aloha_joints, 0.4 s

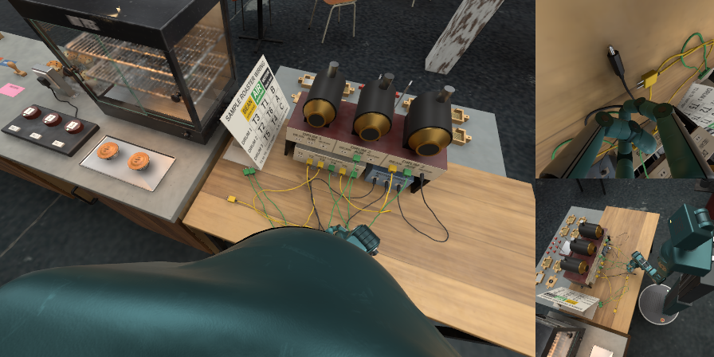R joints 35 -1 96 -2 -96 -79, 383 -109 31, 45 42 -79, 57 55 62, 12, tips 0 29 104, 6 3 148, -6 3 148. Torso joints 833. Base. Head 19 60. Camera 93 22 851, 47 16 -87, 33 -94 0
[0.614, -0.017, 1.684, -0.033, -1.669, -1.380, 0.08, 0.000, 0.029, 0.104, 0.006, 0.003, 0.148, -0.006, 0.003, 0.148, 0.833, 0.000, 0.000, 0.000, 0.334, 1.052]

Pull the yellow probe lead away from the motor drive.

[0.653, -0.006, 1.672, -0.032, -1.667, -1.449, 0.07, 0.000, 0.029, 0.106, -0.005, -0.003, 0.141, 0.004, -0.003, 0.141, 0.833, 0.000, 0.000, 0.000, 0.334, 1.052]
